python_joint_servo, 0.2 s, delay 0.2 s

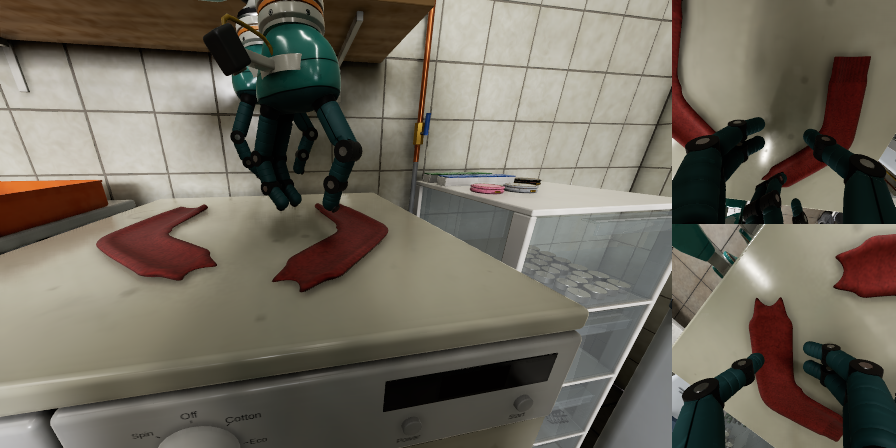R joints 138 45 -102 104 116 -73 30, 438 -27 74, -4 -5 -100, 66 75 -6, 42, tips 0 -30 146, 12 29 146, -12 29 146. L joints 113 37 -64 77 -88 98 -13, 555 9 99, 1 -6 -100, 20 -98 6, 42, tips 0 30 145, 12 -29 147, -12 -29 147. Torso joints 400. Base. Head -10 18. Camera 190 -16 121, 94 -16 -31, -17 -99 0
right.servo_j([2.412, 0.788, -1.785, 1.814, 2.022, -1.268, 0.517])
right.gripper.move(0.042)
right.move_thumb(0.000, -0.030, 0.146)
right.move_index(0.012, 0.029, 0.146)
right.move_middle(-0.012, 0.029, 0.146)
left.servo_j([1.973, 0.642, -1.114, 1.337, -1.544, 1.707, -0.234])
left.gripper.move(0.042)
left.move_thumb(0.000, 0.030, 0.145)
left.move_index(0.012, -0.029, 0.147)
left.move_middle(-0.012, -0.029, 0.147)
torso.move(0.400)
base.move(0.000, 0.000, 0.000)
head.move(-0.173, 0.313)

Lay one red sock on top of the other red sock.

right.servo_j([2.412, 0.789, -1.785, 1.815, 2.022, -1.267, 0.517])
right.gripper.move(0.043)
right.move_index(0.012, 0.029, 0.147)
right.move_middle(-0.012, 0.029, 0.147)
left.servo_j([2.022, 0.367, -1.165, 0.868, -1.609, 1.620, -0.401])
left.gripper.move(0.043)
left.move_thumb(0.000, 0.031, 0.146)
left.move_index(0.012, -0.028, 0.146)
left.move_middle(-0.012, -0.028, 0.146)
